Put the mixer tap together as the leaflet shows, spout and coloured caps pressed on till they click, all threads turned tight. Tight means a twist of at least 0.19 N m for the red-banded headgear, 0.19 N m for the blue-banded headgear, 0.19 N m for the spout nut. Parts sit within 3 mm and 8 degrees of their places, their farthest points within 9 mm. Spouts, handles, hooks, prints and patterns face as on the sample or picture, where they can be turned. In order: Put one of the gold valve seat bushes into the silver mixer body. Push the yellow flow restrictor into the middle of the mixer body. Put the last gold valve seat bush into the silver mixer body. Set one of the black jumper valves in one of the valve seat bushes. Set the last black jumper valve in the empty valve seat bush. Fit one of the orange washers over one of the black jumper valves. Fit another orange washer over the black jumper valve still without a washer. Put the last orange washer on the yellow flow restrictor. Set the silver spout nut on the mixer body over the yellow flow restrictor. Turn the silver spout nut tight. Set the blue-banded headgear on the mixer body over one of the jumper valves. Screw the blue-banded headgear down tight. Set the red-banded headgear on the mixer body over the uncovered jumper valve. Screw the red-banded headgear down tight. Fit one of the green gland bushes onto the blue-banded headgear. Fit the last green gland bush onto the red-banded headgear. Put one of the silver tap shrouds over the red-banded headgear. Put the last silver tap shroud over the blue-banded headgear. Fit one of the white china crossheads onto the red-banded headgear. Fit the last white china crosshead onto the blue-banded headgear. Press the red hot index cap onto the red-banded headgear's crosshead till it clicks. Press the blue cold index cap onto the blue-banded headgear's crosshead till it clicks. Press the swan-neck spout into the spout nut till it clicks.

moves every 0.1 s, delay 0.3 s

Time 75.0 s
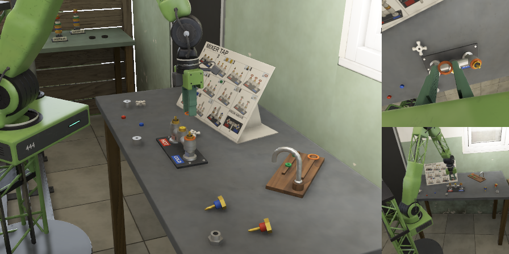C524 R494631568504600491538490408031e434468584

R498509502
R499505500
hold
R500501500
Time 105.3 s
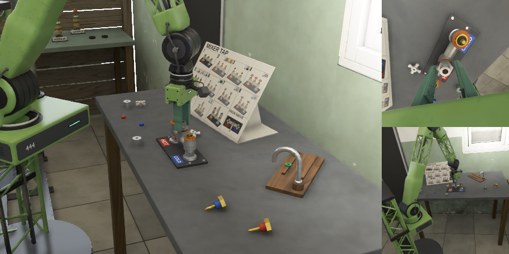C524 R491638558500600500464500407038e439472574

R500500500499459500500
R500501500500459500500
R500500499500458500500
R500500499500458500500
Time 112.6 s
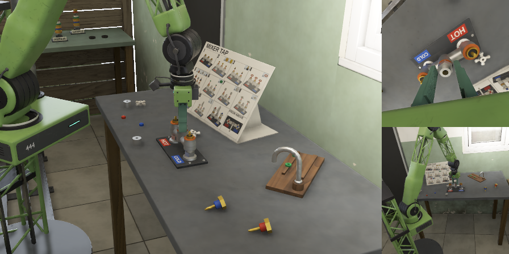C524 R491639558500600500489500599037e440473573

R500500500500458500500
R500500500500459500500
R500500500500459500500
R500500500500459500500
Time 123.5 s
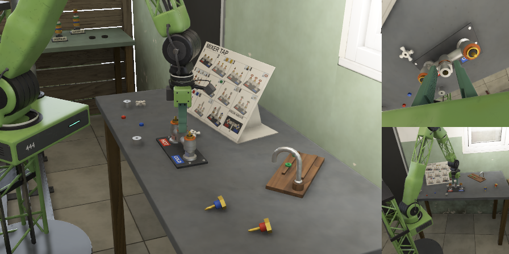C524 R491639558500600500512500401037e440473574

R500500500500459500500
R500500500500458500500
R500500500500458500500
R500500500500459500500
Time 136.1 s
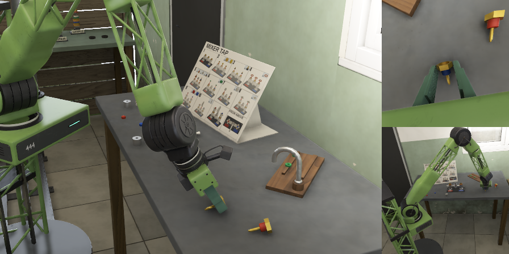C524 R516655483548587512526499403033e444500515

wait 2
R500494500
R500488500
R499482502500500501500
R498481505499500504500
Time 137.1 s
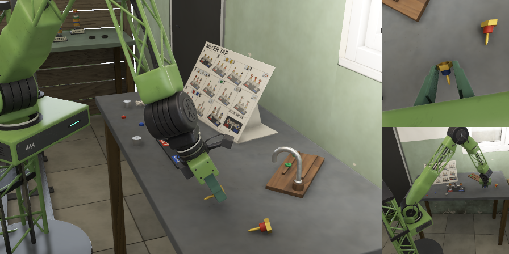C524 R516647485545589512526500403032e441495519

R494497514498501513500
R493496515497501514500
R493496516497500515500
R492496518497501516500
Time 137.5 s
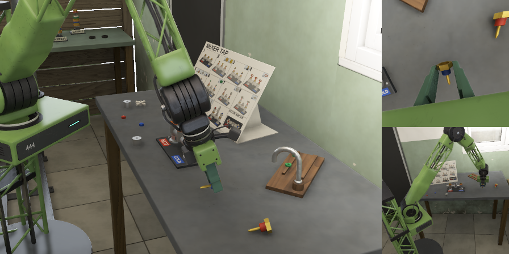C524 R513646490530595509525501403032e442492527

R491495519497501518500
R490494520497501519500
R490494521497501519500
R490494521497501519500
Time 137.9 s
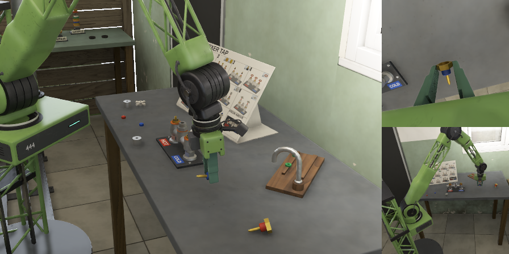C524 R510644498506600504523503403032e446490534

R490493521496501519500
R490492521496501519500
R491491522497501519500
R491491522497501519500
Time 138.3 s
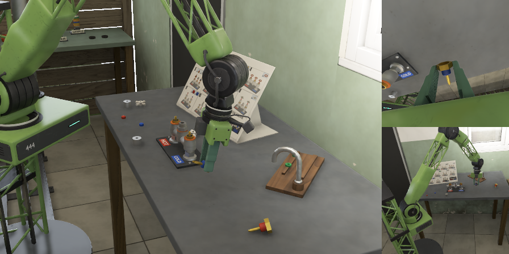C524 R506641506479598499521504402032e453491542

R490492522497502519500
R491491522497502519500
R491491521497501519500
R492490521497501520500
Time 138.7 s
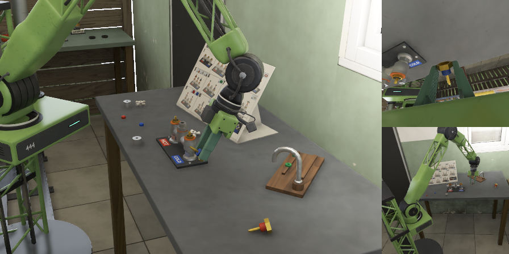C524 R502638515454588494518503402032e460494550

R492490522497501519500
R492489522497501519500
R493489522497501519500
R494489521497502519500
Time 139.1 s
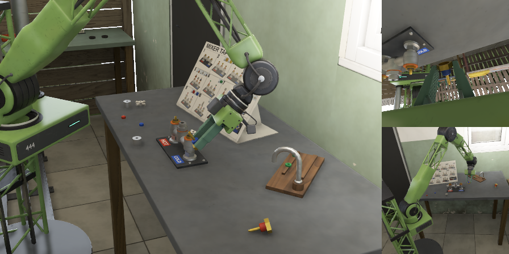C524 R498633524431572491515503401032e469500555

R493489522497502519500
R493489521497501518500
R495490520497501517500
R496492517497501515500
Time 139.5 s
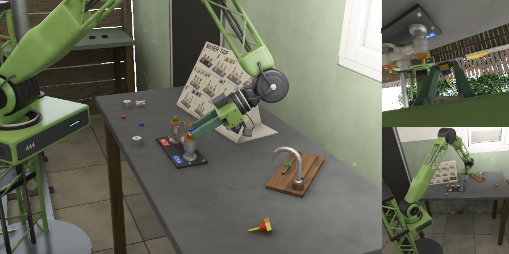C524 R495629534414550490513502401032e478507561

R496496513498501512500
R497502509499501509500
R499508505
R500510502500500502500
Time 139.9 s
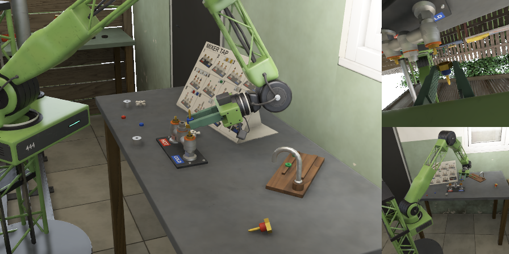C524 R493625542405529489511500401032e485514565

R499507501
R500504500
hold
R500500500
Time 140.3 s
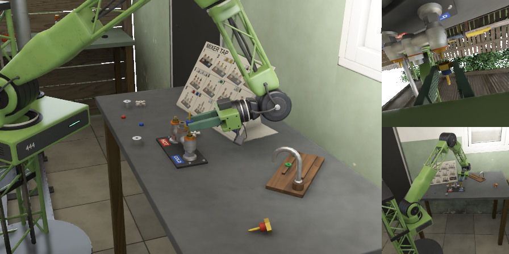C524 R492628544403522490511501401032e489519566

hold
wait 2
R501503500500500501500
R501506500
R501508500500500501500
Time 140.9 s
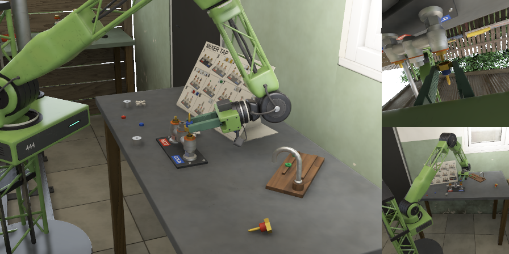C524 R492628544403522490511501401032e489519566

R500508500
R500507500
R500505500
R500503500
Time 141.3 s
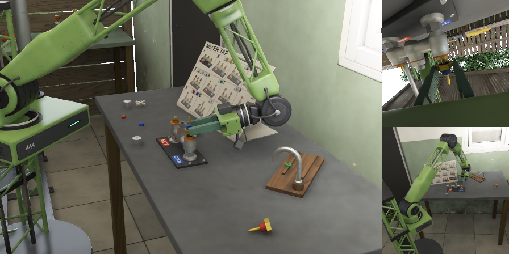C524 R492631544403521490511501401032e491521566

hold
R500501500
R500501500
R500502500
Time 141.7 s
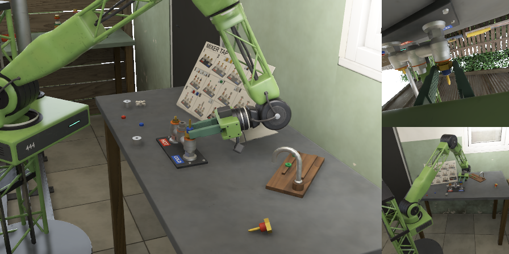C524 R492633544403521490511501401032e492523565

R500502500
hold
hold
R500501500
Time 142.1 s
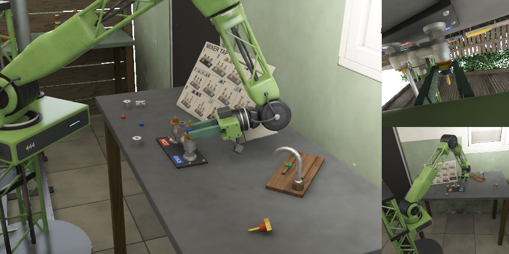C524 R492633544403521490511501401032e492523565

R500500500500500500512
hold
hold
hold
R500500500500500499500
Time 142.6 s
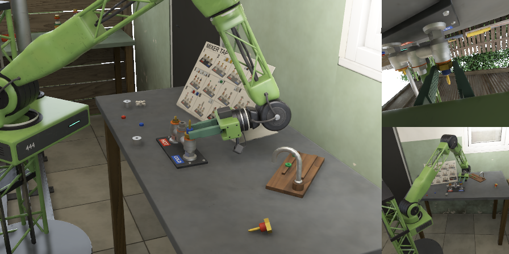C524 R492633544403521490511501401033e492524565

R500500500501499498500
R500501500502499496500
R500502499503497492500
R499503498504496488500
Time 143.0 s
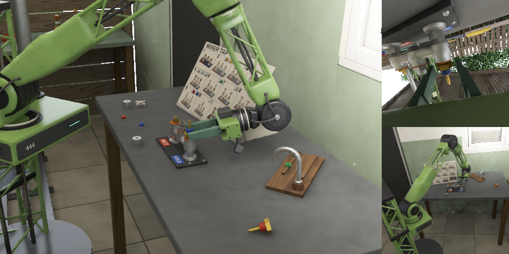C524 R492633544403521490511501401044e492523565

R499503499505495485500
R500503499506494483500
R501503500507494483500
R501503499507494482500
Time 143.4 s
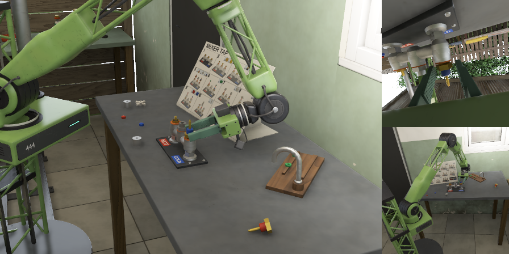C524 R492634543406532487515503401044e489518567

R502503499507494482500
R501502500506494482500
R502503500506495483500
R502502500507495483500
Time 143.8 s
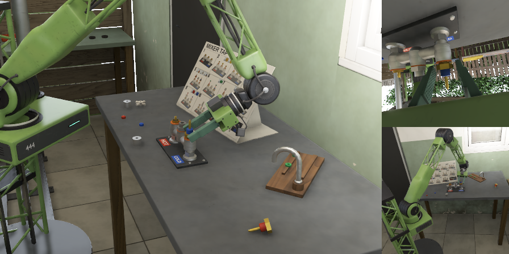C524 R492636543418555484525508403044e479506569

R503501500507494482500
R502501500506494482500
R503502501506494483500
R503501501507494483500
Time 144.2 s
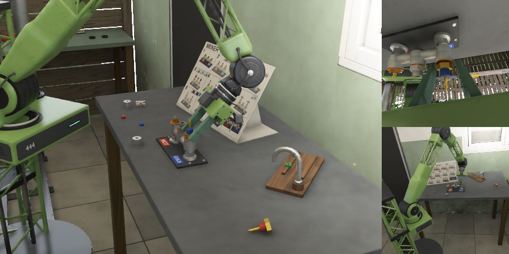C524 R493637543436575484535510407044e468495570

R503500501507494482500
R503500501507495482500
R503500502506495483500
R503500501506494484500
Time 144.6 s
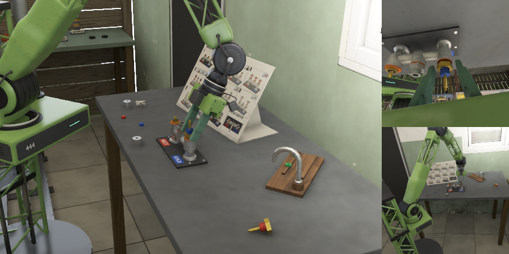C524 R494638543459590487546508411044e457485570

R503498501506495485500
R503499501505496487500
R502499501503497491500
R501500501502498494500
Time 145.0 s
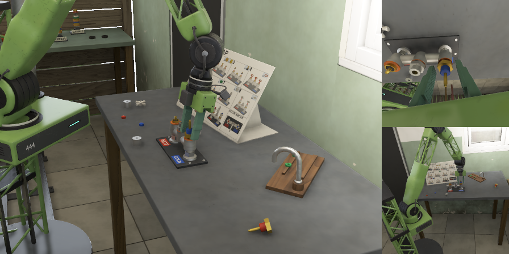C524 R495637544484598494554504416044e446478568

R501502501502499496500
R500502500
hold
R500501500
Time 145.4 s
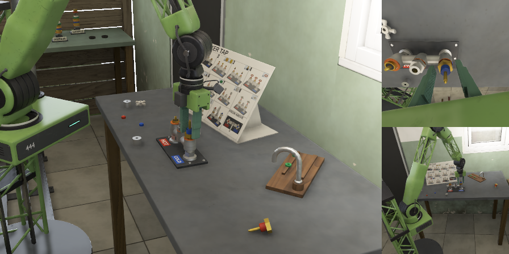C524 R496637544498600499558500419044e441475566

R500500500500500500476
hold
hold
hold
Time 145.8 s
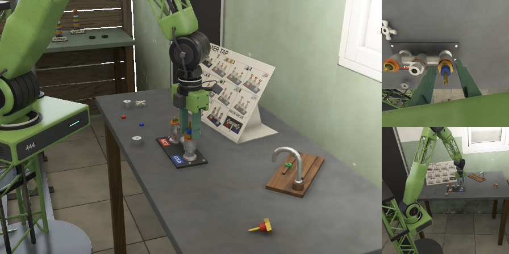C524 R496638544500600500559500419044e441475566

hold
hold
hold
R500500500500500500490
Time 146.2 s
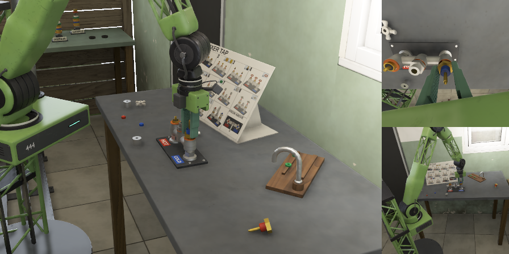C524 R496638544500600500559500419028e441475566

hold
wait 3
R500500500500512500500
R500500500500524500500
R500500500500534500500
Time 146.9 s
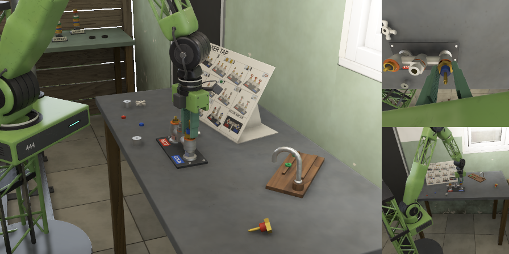C524 R496638544500600500559500419028e441475566

R499500500500539500500
R499500500500541500500
R499500500500542500500
R499500500500542500500
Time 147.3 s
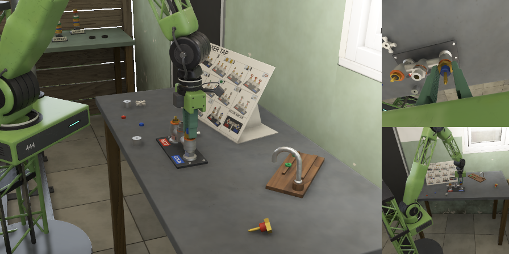C524 R496638544500600500531500405028e441475566

R499500500500542500500
R499500500500542500500
R499500500500542500500
R499500500500542500500
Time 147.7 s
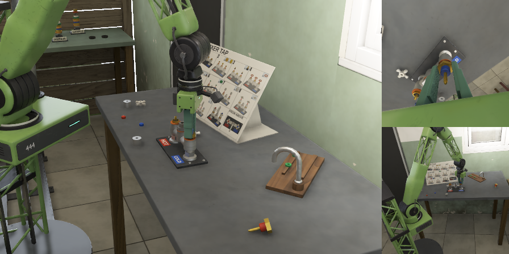C524 R496638544500600500471500404028e441475566

R500500501500542500500
R500500501500542500500
R500500501500541500500
R500500500500541500500
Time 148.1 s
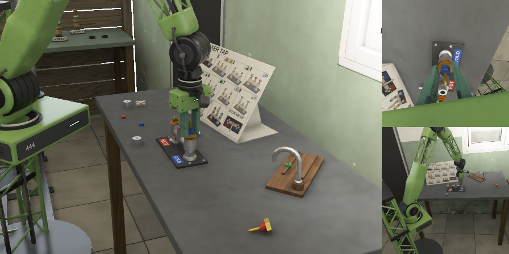C524 R496638544500600500421500439028e441475565

R500500500500542500500
R500500501500542500500
R500500501500542500500
R500500501500542500500
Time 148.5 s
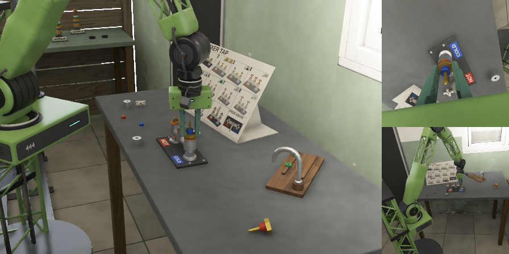C524 R496638544500600500400500496028e441476565

R500500501500542500500
R500500501500542500500
R500500501500542500500
R500500500500542500500
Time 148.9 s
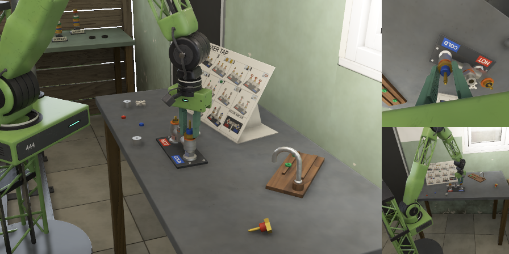C524 R496638544500600500417500555028e441475565

R500500500500542500500
R500500500500539500500
R501500501500533500500
R501500500500523500500
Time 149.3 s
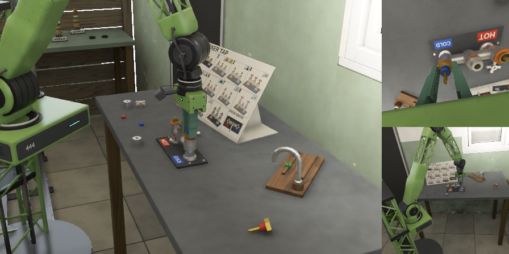C524 R496638544500600500458500591028e441475565

R501500500500511500500
hold
hold
R500500500500500500510
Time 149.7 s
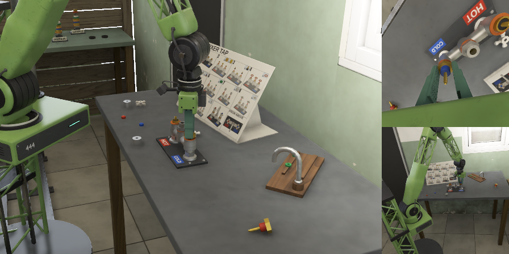C524 R496638544500600500512500599028e441475565

hold
hold
hold
R500500500500498500500
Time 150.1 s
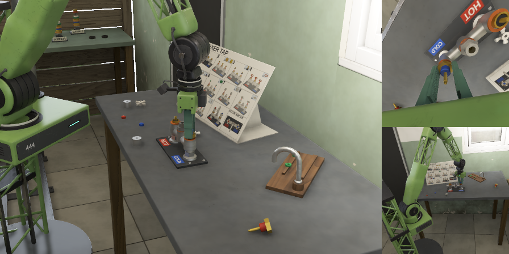C524 R496638544500600500515500599030e441475565

R500500500500487500500
R500500500500476500500
R500500500500467500500
R500500500500461500500
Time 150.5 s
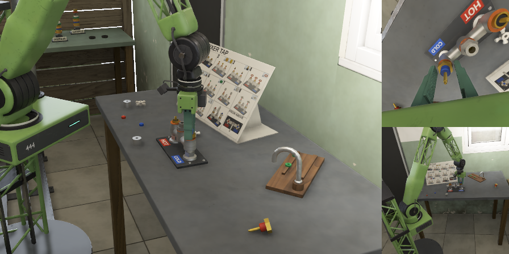C524 R496638544500600500514500599038e441475565

R500500500500459500500
R500500500500458500500
R500500500500458500500
R500500500500459500500
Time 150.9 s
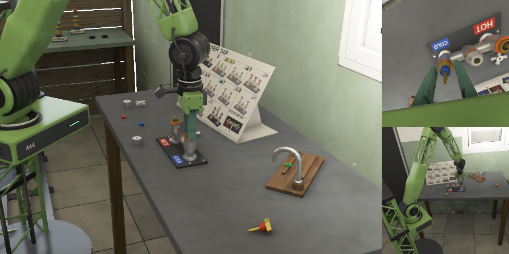C524 R496638544500600500469500595038e441475565

R500500500500459500500
R500500500500459500500
R500500500500458500500
R500500500500458500500
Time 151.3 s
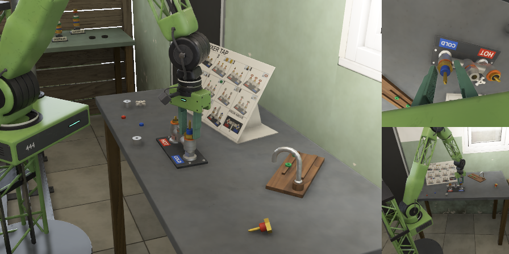C524 R496638544500600500420500560038e441475565

R500500500500459500500
R500500500500459500500
R500500500500459500500
R500500500500458500500
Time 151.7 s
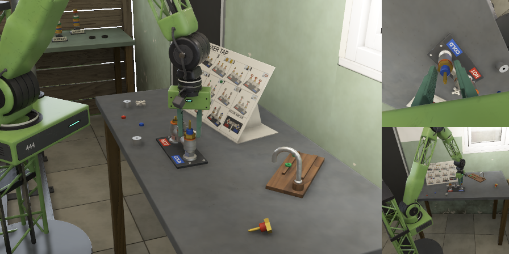C524 R496638544500600500400500502038e441475565

R500500500500458500500
R500500500500459500500
R500500500500459500500
R500500500500459500500
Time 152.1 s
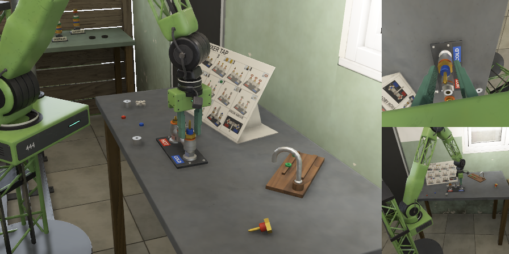C524 R496638544500600500417500444038e441475566

R500500500500458500500
R500500500500458500500
R500500500499459500500
R500500500499459500500
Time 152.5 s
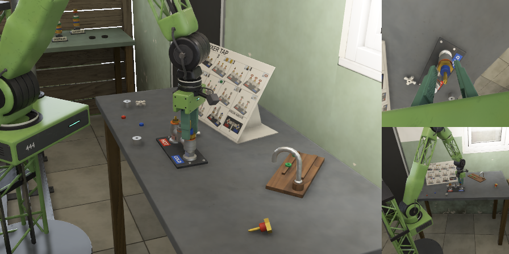C524 R496638544500600500464500407038e441475565

R500500500500459500500
R500500500500458500500
R500500500500458500500
R500500500500459500500
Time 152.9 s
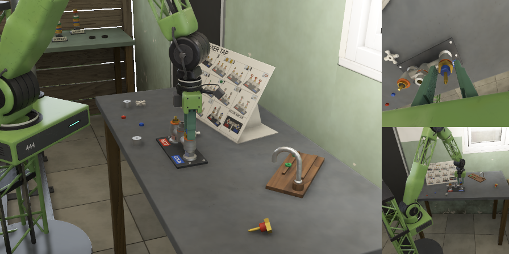C524 R496638544500600499517499401038e441475566

R500500499500459500500
R500500500500459500500
R500500500500458500500
R500500500500458500500
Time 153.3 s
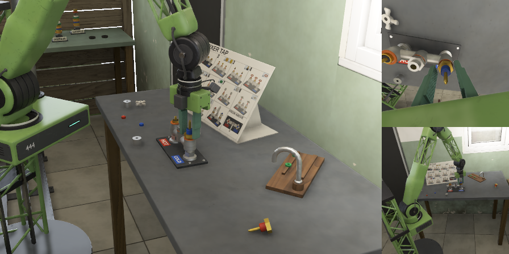C524 R496638544500600500576500435038e441475566

R500500500500459500500
R500500500500463500500
R500500500500468500500
R500500500500480500500
